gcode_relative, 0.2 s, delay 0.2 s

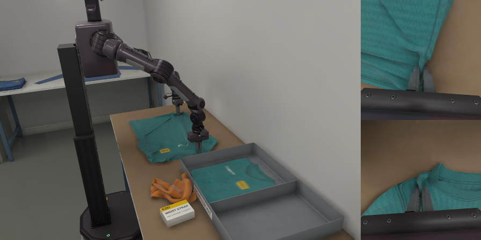R 500 -306 815, -1 0 -100, -100 -2 1, 4. L 552 259 814, 0 -17 -99, -3 99 -17, 5. Base. Camera 14 -1662 1645, 25 88 -40, 95 -30 -5

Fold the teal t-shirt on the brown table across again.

T1 G91 G1 X2.8 Y-0.2 Z19.6 A0.0 B0.0 C0.0 S1.7
T2 G91 G1 X0.0 Y2.6 Z22.3 A-0.6 B-0.5 C-0.4 S7.2
